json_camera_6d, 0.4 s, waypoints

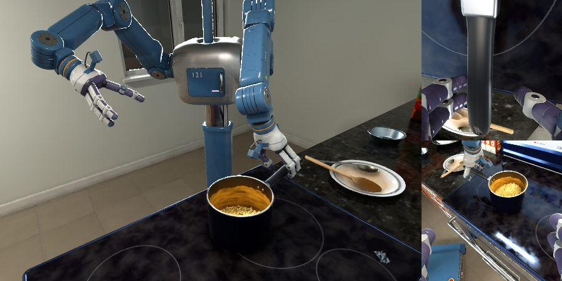R -219 -86 670, 80 59 10, -23 46 -86, 126, tips 0 -75 146, 12 74 147, -12 74 147. L 200 83 741, 41 78 47, -61 -15 78, 51, tips 0 34 146, 12 -33 147, -12 -33 147. Camera 501, -4 -90 -42
{"right": {"position": [-0.219, -0.086, 0.670], "rotation": [0.551, -0.668, -0.501, -0.228, 0.457, -0.860], "gripper": 0.126, "thumb": [0.000, -0.075, 0.146], "index": [0.012, 0.074, 0.147], "middle": [-0.012, 0.074, 0.147]}, "left": {"position": [0.200, 0.083, 0.741], "rotation": [-0.681, 0.607, -0.410, -0.607, -0.155, 0.779], "gripper": 0.051, "thumb": [0.000, 0.034, 0.146], "index": [0.012, -0.033, 0.147], "middle": [-0.012, -0.033, 0.147]}}

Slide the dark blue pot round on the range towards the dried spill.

{"right": {"position": [-0.219, -0.086, 0.670], "rotation": [0.550, -0.668, -0.501, -0.228, 0.457, -0.860], "gripper": 0.126, "thumb": [0.000, -0.075, 0.146], "index": [0.012, 0.074, 0.147], "middle": [-0.012, 0.074, 0.147]}, "left": {"position": [0.157, 0.070, 0.773], "rotation": [-0.471, 0.672, -0.572, -0.805, -0.063, 0.589], "gripper": 0.049, "thumb": [0.000, 0.034, 0.146], "index": [0.012, -0.032, 0.147], "middle": [-0.012, -0.030, 0.146]}}
